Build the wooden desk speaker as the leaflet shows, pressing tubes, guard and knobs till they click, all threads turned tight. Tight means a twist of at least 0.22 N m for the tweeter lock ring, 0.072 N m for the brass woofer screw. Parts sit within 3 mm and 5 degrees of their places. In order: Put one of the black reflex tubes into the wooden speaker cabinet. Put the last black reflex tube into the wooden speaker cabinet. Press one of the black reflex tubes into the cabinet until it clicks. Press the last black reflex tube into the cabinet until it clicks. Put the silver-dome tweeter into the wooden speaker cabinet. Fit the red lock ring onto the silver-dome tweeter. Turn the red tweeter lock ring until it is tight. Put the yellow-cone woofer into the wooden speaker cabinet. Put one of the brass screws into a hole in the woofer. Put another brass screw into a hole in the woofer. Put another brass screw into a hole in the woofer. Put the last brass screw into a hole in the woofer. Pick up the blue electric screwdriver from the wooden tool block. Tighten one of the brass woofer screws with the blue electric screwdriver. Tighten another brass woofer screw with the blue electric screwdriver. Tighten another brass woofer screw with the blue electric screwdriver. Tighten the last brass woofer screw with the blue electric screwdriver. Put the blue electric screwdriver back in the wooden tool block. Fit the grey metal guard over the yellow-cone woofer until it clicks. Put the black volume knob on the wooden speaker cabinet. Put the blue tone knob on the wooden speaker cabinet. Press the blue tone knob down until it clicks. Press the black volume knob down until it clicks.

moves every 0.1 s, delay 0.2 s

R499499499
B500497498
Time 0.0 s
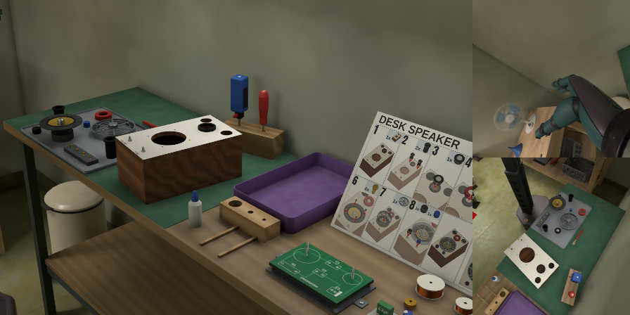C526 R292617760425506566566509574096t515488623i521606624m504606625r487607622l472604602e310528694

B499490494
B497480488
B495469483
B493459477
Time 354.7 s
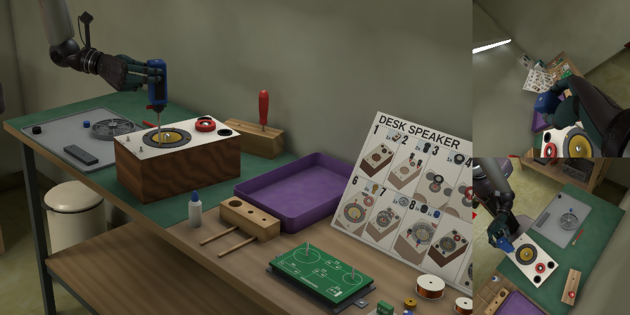C526 R450626628593521529529504404036t513522624i524572626m506573626r491541558l480539554e382530636

hold
R499504499
hold
hold
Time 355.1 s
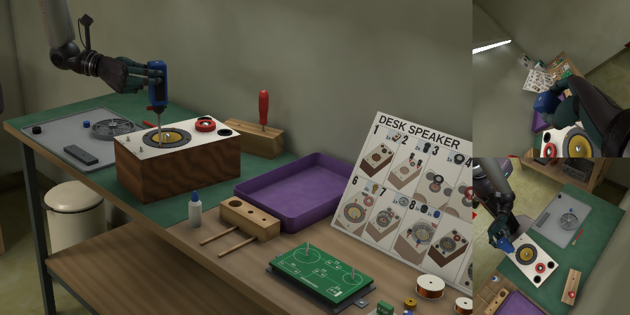C526 R450627627593521529529503404036t515522624i524572626m507573625r491541558l480539554e384532637

hold
R499503499501500501500
hold
hold
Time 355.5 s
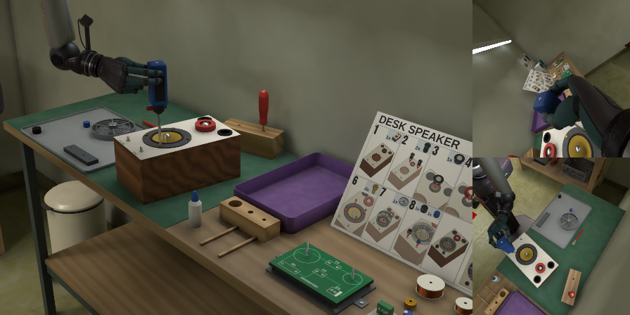C526 R450627627594520529529503404036t515522624i524572626m507573625r491541558l480539554e384532637

hold
R499503500
hold
hold
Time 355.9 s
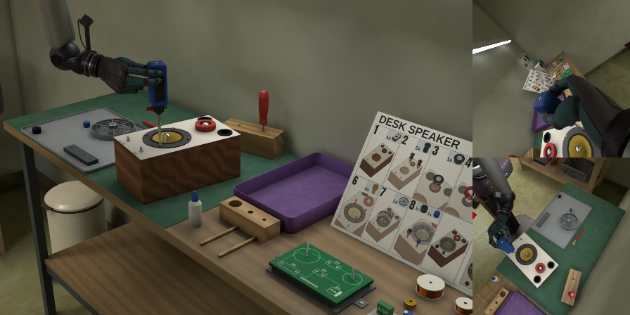C526 R450627627594520529529503404036t515522624i524572626m507573625r491541558l480539554e384532637

R499503499
hold
hold
R499503499
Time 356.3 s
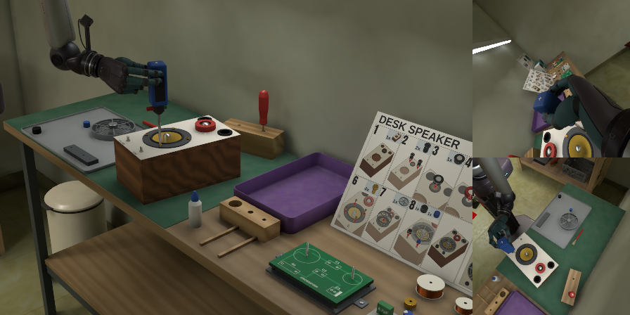C526 R450627628594520529529503404036t515522624i524572626m507573625r491541558l480539554e384532637

hold
hold
hold
R499503499
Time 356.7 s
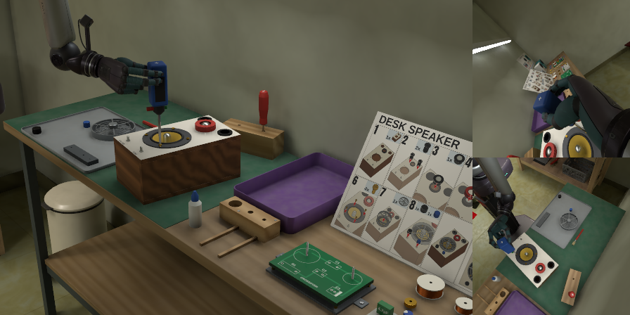C526 R450627627594520529529503404036t515522624i524572626m507573625r491541558l480539554e384532637

hold
hold
hold
hold
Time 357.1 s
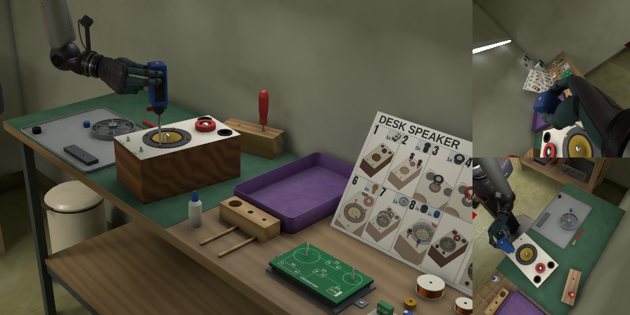C526 R450627627594520529529503404036t515522624i524572626m507573625r491541558l480539554e384532637

hold
R499503499
hold
hold
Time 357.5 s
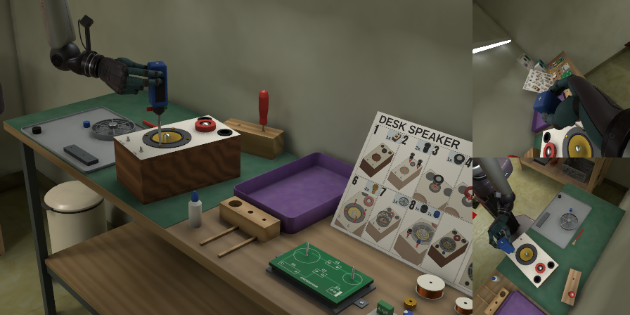C526 R450627627594520529529503404036t515522624i524572626m507573625r491541558l480539554e384532637

hold
hold
hold
hold
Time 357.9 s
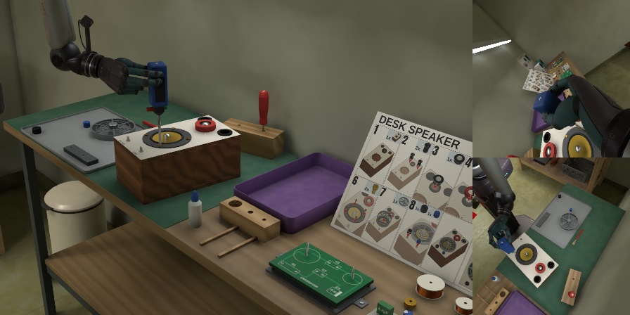C526 R450627627594520529529503404036t515522624i524572626m507573625r491541558l480539554e384532637

R498503499
hold
hold
R499503500
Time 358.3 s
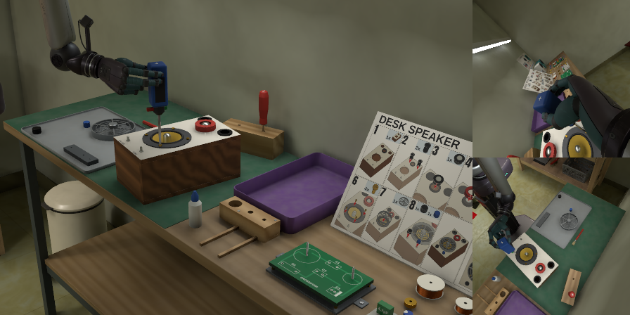C526 R450627627594520529529503404036t515522624i524572626m507573625r491541558l480539554e384532637

hold
hold
R499503499
hold
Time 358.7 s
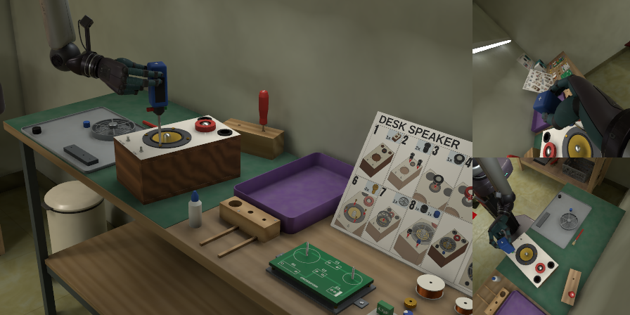C526 R450627628594520529529503404036t515522624i524572626m507573625r491541558l480539554e384532637

hold
hold
hold
hold
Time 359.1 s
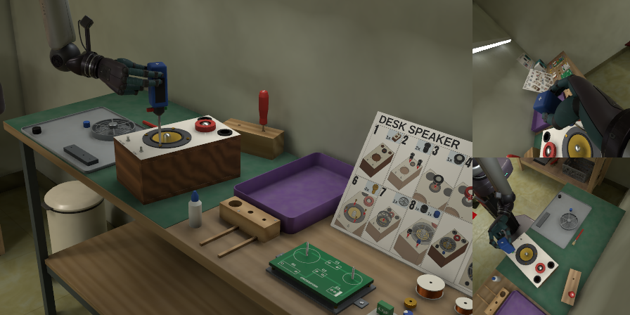C526 R450628628593520529529503404036t515522624i524572626m507573625r491541558l480539554e384533637

hold
hold
hold
hold
